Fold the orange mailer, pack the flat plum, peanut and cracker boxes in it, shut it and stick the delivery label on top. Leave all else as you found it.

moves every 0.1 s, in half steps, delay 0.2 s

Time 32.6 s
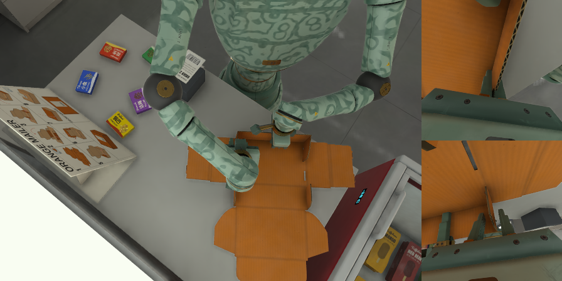C571 R520728330504579562400500507037e467654338 L552738336501600502508498600002e618691362

R493506412443500504500
R492506407454500502500
R493508410467500503495
R494510414482500502500
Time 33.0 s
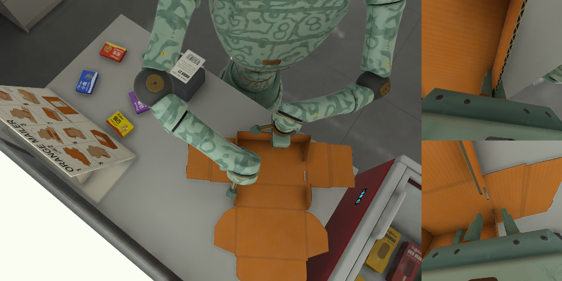C571 R518729312502597525400500507041e464650338 L552738336501600502508498600002e618691362

R492510420
R493510433
R496508449
R497506473
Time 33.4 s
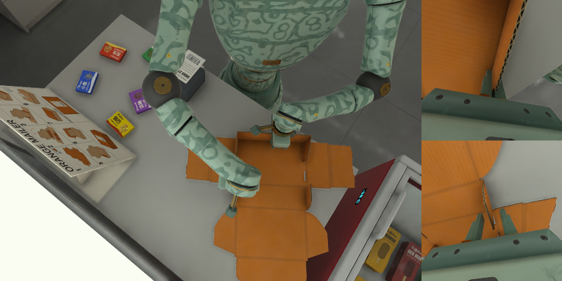C571 R517731293501599514400500507036e473653337 L552738336501600502508498600002e617691362

R499504491500500500497
hold
hold
hold
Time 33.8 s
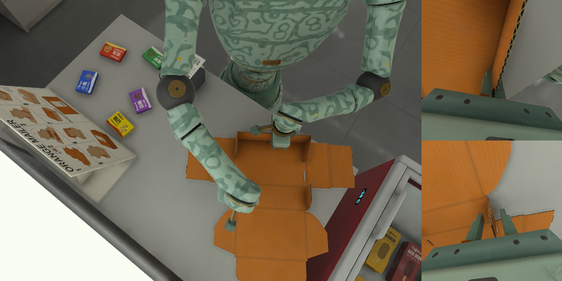C571 R517732289501599514400500507033e477654337 L552738336501600502508498600002e618691362

hold
R503500499500500500467
R506500500498498499500
R503498503487498495500
R502494505472498489500
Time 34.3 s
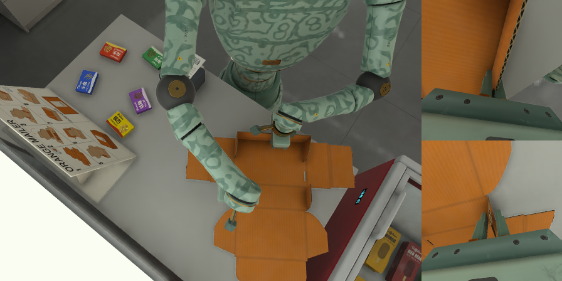C571 R517732289501599514400500507002e476654337 L552738336501600502508498600002e618691362

R501492509460496483500
R500490513449494477500
R498492516442490474500
R497494520439486475500 L499514497
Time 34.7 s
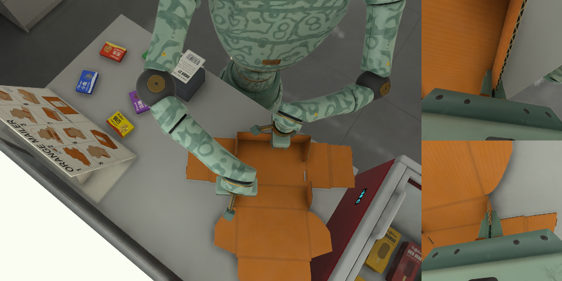C571 R516729290509599488401510503002e456651342 L552738335501600502508498600002e618691362

R497496525441486482500
R499498525442488489500
R502500524447490493500
R504502523452494497500
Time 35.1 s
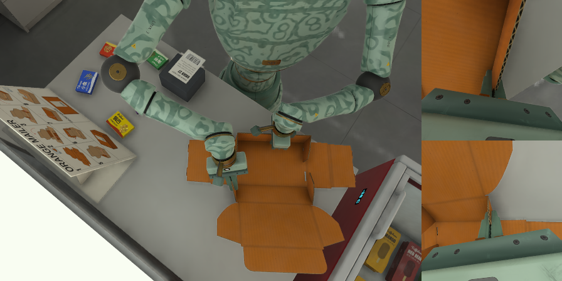C571 R516726295527579445404522485002e438660355 L552738335500600502507498600002e618691362

R505504521461496500500
R505504515474496501500
R506504502504498500500
R504504491534504500500
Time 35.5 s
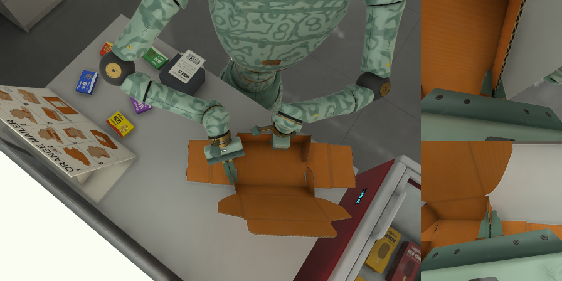C571 R515726299529555422404516475002e436671365 L552738335500600502507498600002e618691362

R506508483554512505500e530450438
R508510479561520514500e555446422
R510514478564524522500
R510518478566522525524
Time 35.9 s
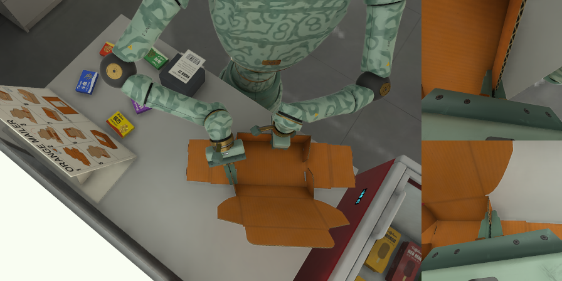C571 R516726296521576439402517487002e442661353 L552738335500600501507499600002e618691362

R509514486547514518500
R506508496518506504500
hold
hold
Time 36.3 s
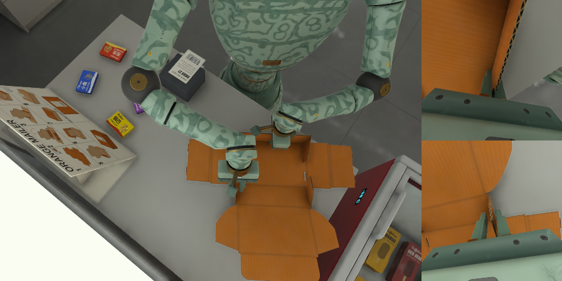C571 R518728292501596473400502505026e457656342 L552738335500600502507498600002e617691362

R501488498500496500500
R501470498502490501506
R499450497503480503500
R500438496504472506513
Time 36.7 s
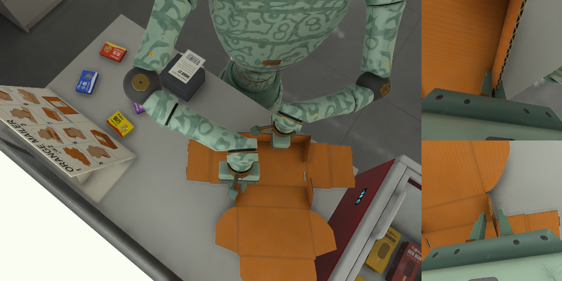C571 R518727292502596472400503504026e456655342 L552738335500600502507498600002e618691362

R501450498506458507500
R500474500509442510514
R499492502511434511500
R501498503511432511515
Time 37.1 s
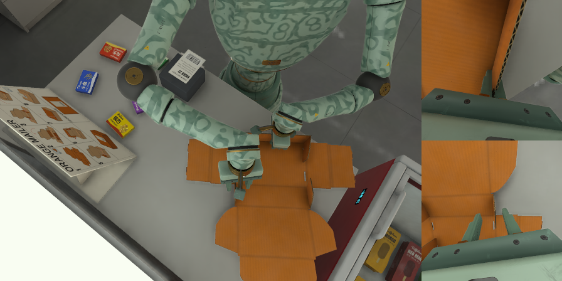C571 R518715292505597477403499476058e454648342 L552738335500600502507498600002e618691362

R499502504509430510500
R499504504509428510515
R497504503510428512500
R497504503510430512511
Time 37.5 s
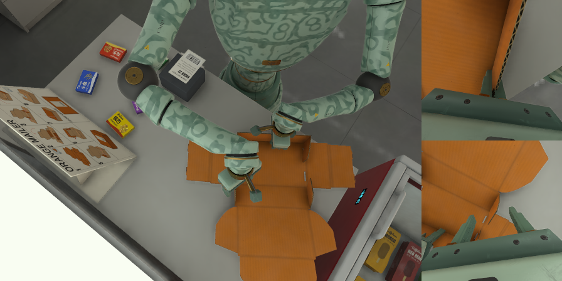C571 R518714293507599487429496430088e456649341 L552738335500600502507498600002e618691362

R499504504509434510500
R497504501507440509504
R497504501505454508500
R497502501504472506500
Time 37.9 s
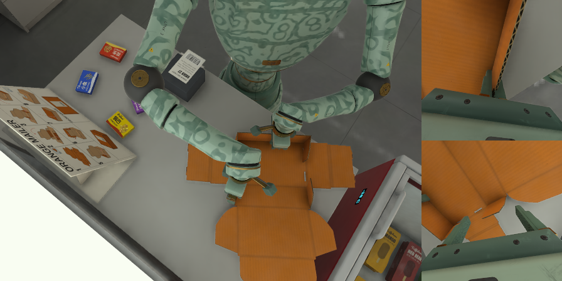C571 R517715294504600496469498405100e459650340 L552738335500600502507498600002e617691362

R498502499503486503500
hold
hold
R499518497
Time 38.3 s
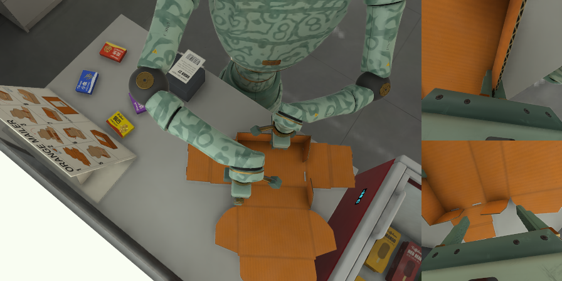C571 R517715294500600500494500400104e462650339 L552738335500600502507498600002e618691362

R498534495500498500497
R498542495
R497538497498500499495
R499526504
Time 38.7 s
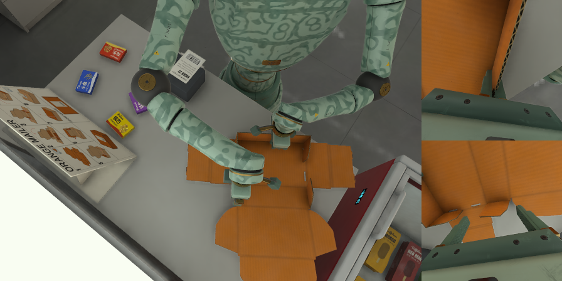C571 R517719294499600500494500400101e462653339 L552738335500600502507498600002e618691362

R498510512501500498492
R500492522
R502478529500500500500
R501478537
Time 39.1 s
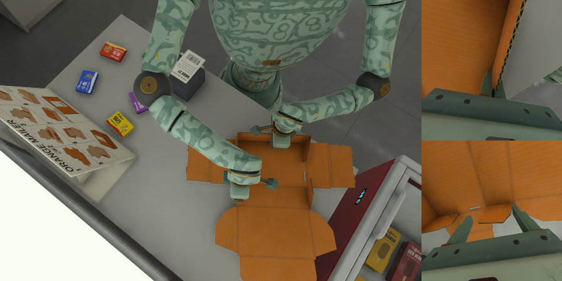C571 R517724296500600500494500400088e461655341 L552738335500600502507498600002e618691362

R500482539
R502488539
R504494540
R506500541
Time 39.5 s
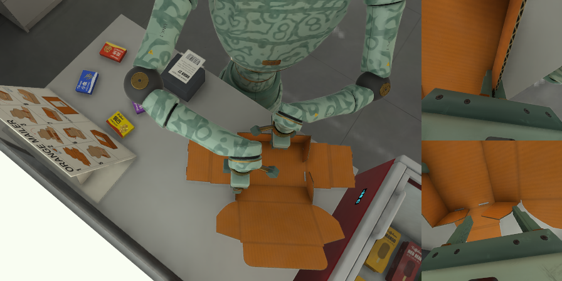C571 R517719303500600499494499400088e457653341 L552738335500600502507498600002e618691362

R506504541504500500488
R504508534
R503508525503500499492
R502510522
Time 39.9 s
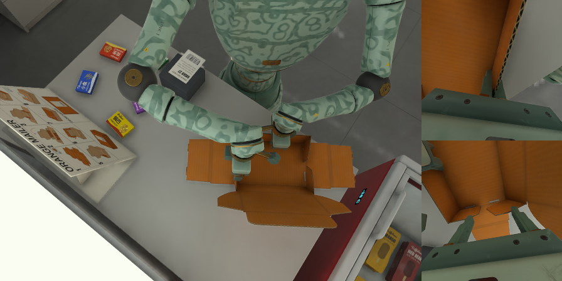C571 R518718311500600499494499400076e454652343 L552738335500600502507498600002e618691362

R502510522
R501512513 L500508500
R503514503 L500500500500500500520
L500496500
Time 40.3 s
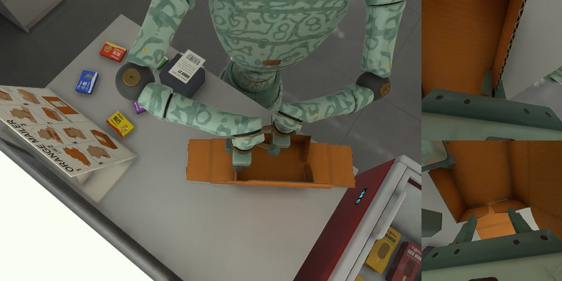C571 R519719317500600499494499400068e453653343 L552738335500600502507498600002e618691362

R498512499 L501488498502500501515
L501468498
R498512499502500501491 L503448499
R499512497 L503426499500498500500
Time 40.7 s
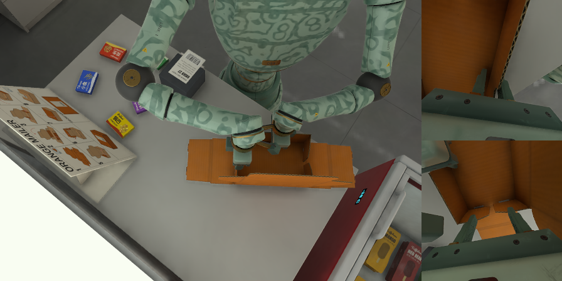C571 R519720317501600499494499400068e453653343 L552736335500600502507498600023e618689360

R501510498502500501493 L503416499500494500505
L507436492497484503500
R503508499 L515462484495472509500e524484494
L519482479492466510500e526504510
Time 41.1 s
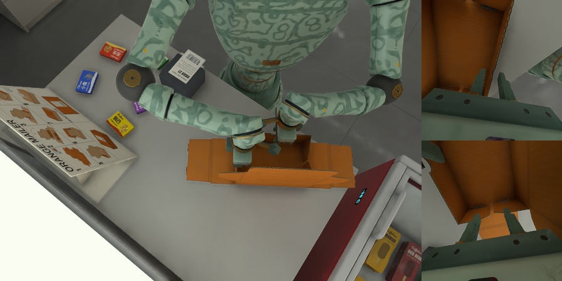C571 R519720317500600500494500400052e453653343 L552720335499600500504500600028e621679352

R501508498 L522492476492460510506
L528496470488448515500
L536496462483436517504
L541494458481428521500e543520533
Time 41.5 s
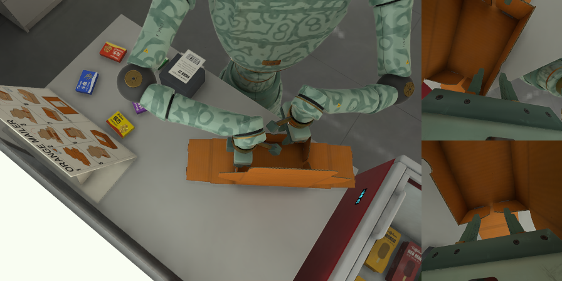C571 R520720317500600500494500400052e453653343 L556716331493600494480504598034e626680354

Re503498499 L545492455481424523505e539522538
L547494454481422523500e533518536
L547498456481424521500e526518533
L545512461482426519500
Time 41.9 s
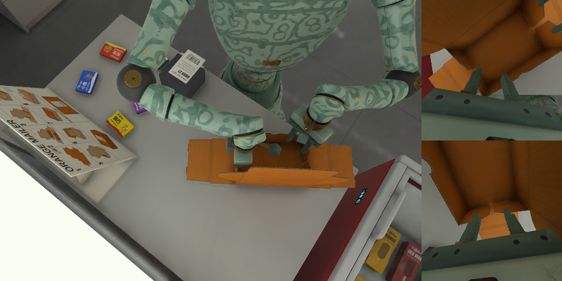C571 R520720317500600500494500400052e454652343 L566715321487595472426510566043e638684363

L542530467482432519500
L534558478485446516500
L522578491490462509500
L511574498494482504500
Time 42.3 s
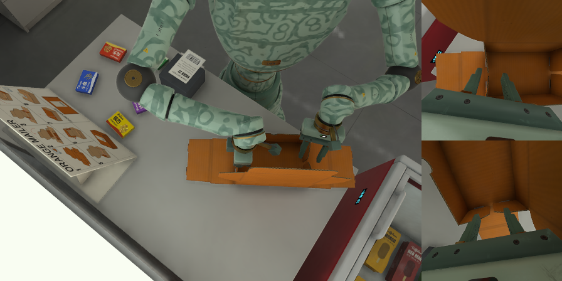C571 R520720317500600500494500400052e454652343 L576719313494588454402502518043e640691372

L503558499497496501460
L500532500500500500460
L497510501500500500469
hold
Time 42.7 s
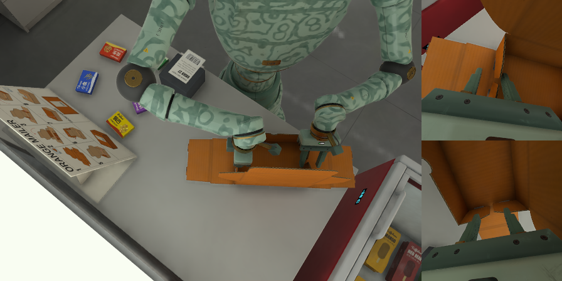C571 R520720317500600500494500400052e454652343 L578733312497587450400500505031e640694377

hold
hold
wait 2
R494490498500504500500
R489474500500510500492
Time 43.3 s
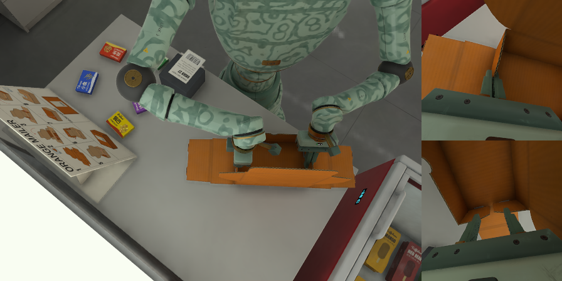C571 R520720317500600500494500400052e454652343 L578734312498587450400501505002e640694377

R478474500500522500500 L502502501
R463488501499536502488
R444500502499554502500
R430504504497570501488
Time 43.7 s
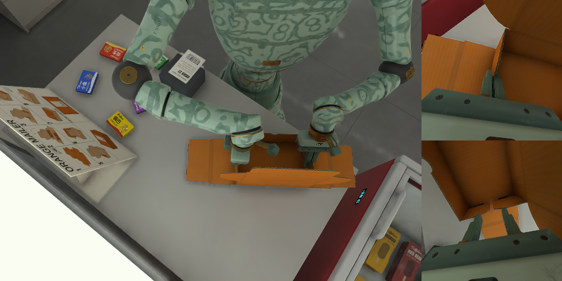C571 R516716317500600499482499402032e449649344 L578734312497587450400500505002e640694377

R423506505497578503500
R419510504499580504490
R416518503499580504500
R416528501497580503497
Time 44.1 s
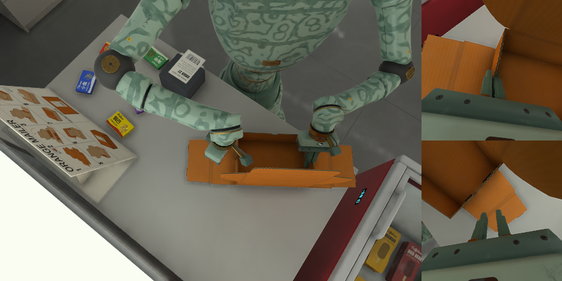C571 R500717318497600498434497425009e438646351 L578734312498586450400500505002e640694377

R417542499497578503500
R420556498497572501495
R430560497497560501500
R448556497499546502500
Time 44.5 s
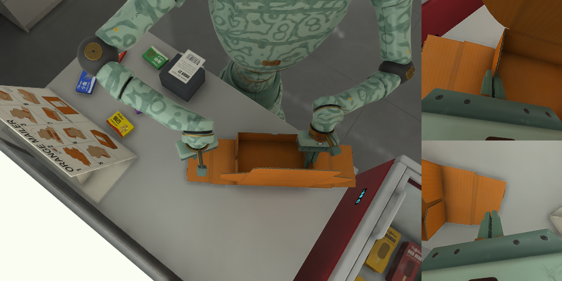C571 R482725318494600500403494477000e429648360 L578734312498586450400500505002e640694377

R470548500499526502500
R489540500
R500522500
hold
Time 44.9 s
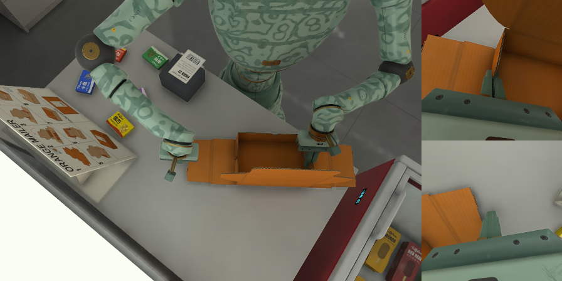C571 R472737317493600501400493506000e428652362 L578734312498586450400500505002e640694377

hold
R519504494501498498500
R533502491500496496500
R533502491498498495500
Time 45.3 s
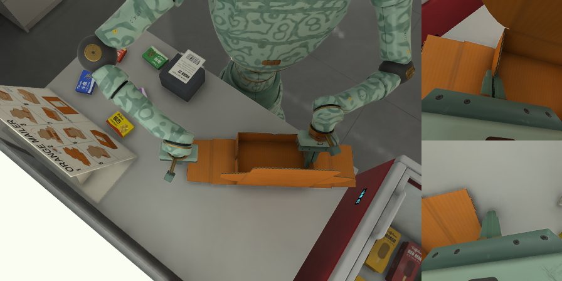C571 R472738317493600501400493506000e428653362 L578734312498586450400500505002e640694377

R519502494498500495500
R512498496499498491500
R510494497498498489500
R509488499495500479500
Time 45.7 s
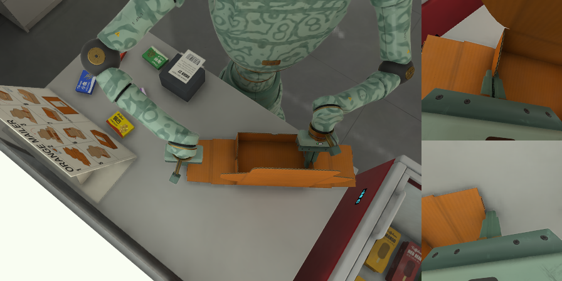C571 R477738316497600500400497504000e430653360 L578734312498586450400500505002e640694377

R510484502491500467500
R512478502485502456500
R515474501481504448500
R516472502481506444500
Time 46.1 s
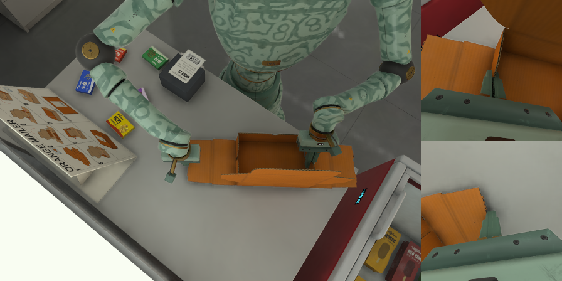C571 R478736316516599495401516504000e423653369 L579734312498586450400501505002e641694377

R518472503479506441500
R521472501481508444500
R520474499484510451500
R511484498492506471500
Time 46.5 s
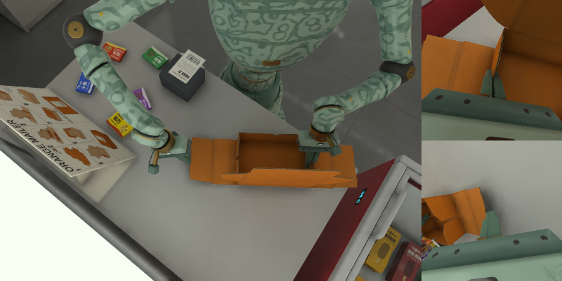C571 R481730316550585482414551504000e417653380 L579734312498586450400501505002e641694377

R504494500
hold
hold
R518492498500500494500
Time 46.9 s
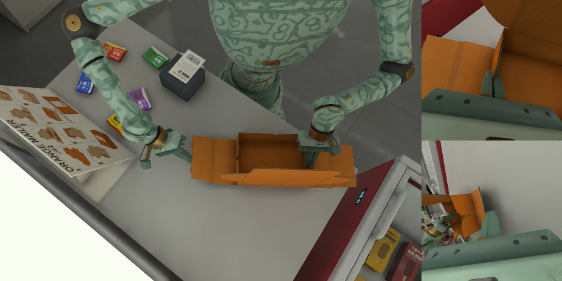C571 R483727316566570473428569503000e415654385 L578734312498586450400500505002e640694377

R534482494498500489530
R540480491498500489500
R539480493499500491540
R549482495501500492530e510502478
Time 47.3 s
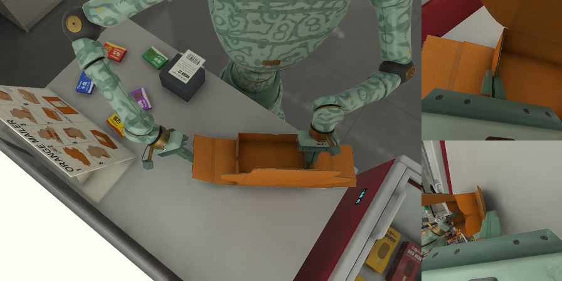C571 R487725315569567473431572503012e415655385 L578734312498586450400500505002e640694377

R559484490500500494528
R566484490
R572488491
R579494489
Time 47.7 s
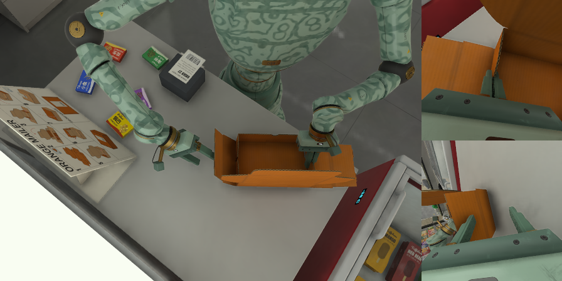C571 R497721313573562473436577503080e418656381 L578734312498586450400501504002e640694377

R582500492500500500491
R570500494498502499500
R553498496496504500487
R538498501496504516500e521504474
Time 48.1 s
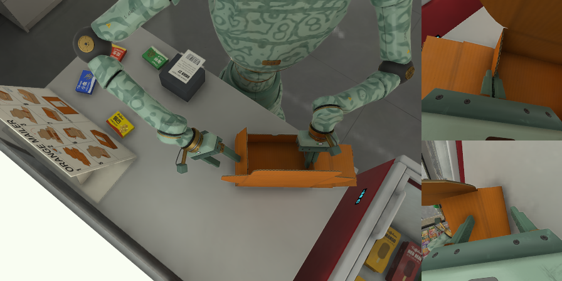C571 R516719311574562473436577503071e425658369 L578734312498586450400500504002e641694377

R523504502496506533500e522506474
R511508498494508545496e529508468
R506510496492508555500
R501514496490510556497
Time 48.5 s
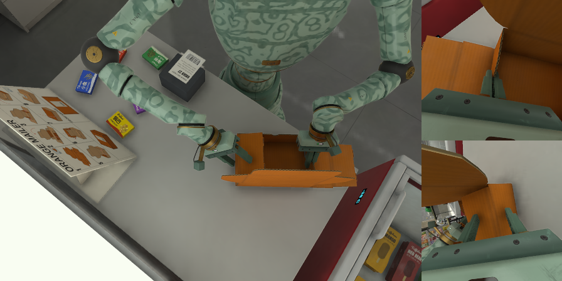C571 R522719312565569469428569502058e428659365 L578734312499586450400501505002e640694377

R500518496488508549500
R499522497488506544496
R498526499488506543500
R498528499488504538493
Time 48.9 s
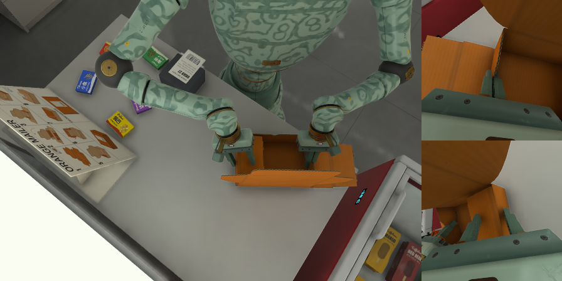C571 R523722311529586459406533503047e441661353 L578734312499586449400501504002e640694377

R493532502490502533500
R494534500494500532500
R489528496499500538500e555504474
R486516497502500539500
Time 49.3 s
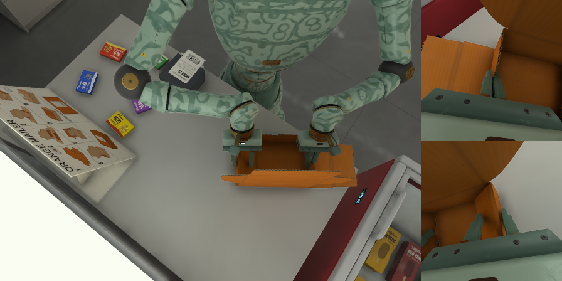C571 R523728311504587450400507504040e452665348 L578734312499586449400501504002e640694377

R488508498503500533500
R487504500502500522491
R487500500
R489498500499502502478
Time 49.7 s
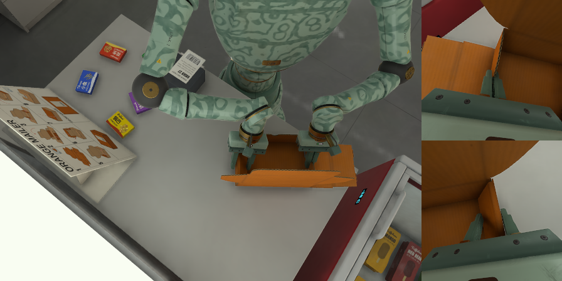C571 R521731310482585451402482503040e461664344 L578734312499586449400501504002e640694377

R487502501499502502500
R489506500501502503490
R494504498501504498500
R496502499500504494500
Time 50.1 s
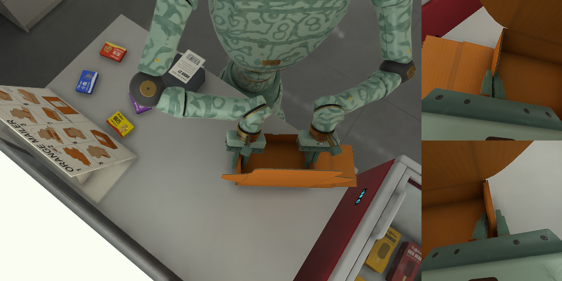C571 R519730311485585450401485503015e457663345 L578734312498586449400501505002e641694377

R498502499500502494500
R498502499501502492496
R500500500499500487505
R500502500498502489500
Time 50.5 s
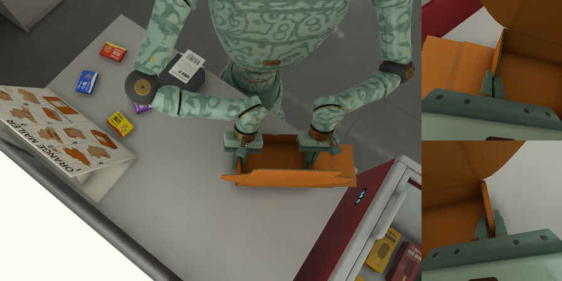C571 R519730310492586450400492503012e453664347 L578734312498586449400501504002e640694377

R500502500500502494500
hold
hold
hold
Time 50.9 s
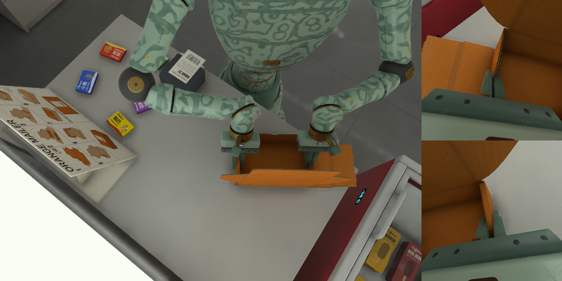C571 R519730310498587450400500503009e451664349 L578734312499586449400501504002e640694377

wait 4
R493504502501502509510
R487508501501502515500
R489516500
R494520500 L497502501503502503524
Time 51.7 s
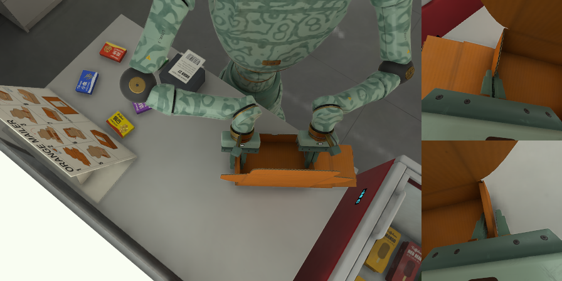C571 R518731311493586450400495504019e452664348 L578734312499586449400501504002e640694377

R494524500501500503500 L498500499
R496526499 L500496500
R498526499 L500496500500500500500
R498532499500500500507
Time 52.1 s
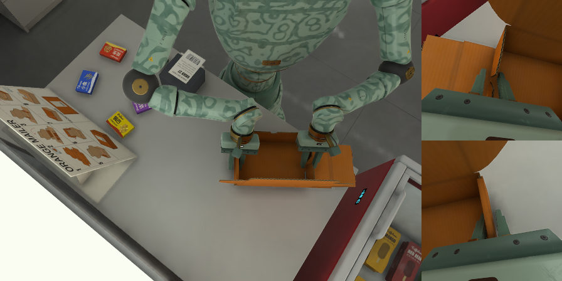C571 R517734311492587451400493504019e453666348 L578734312497587450400500505026e640694377

R498534499499500497500
R501534498496502494504e500512506
R501534496495502492500
R501534496493500491500
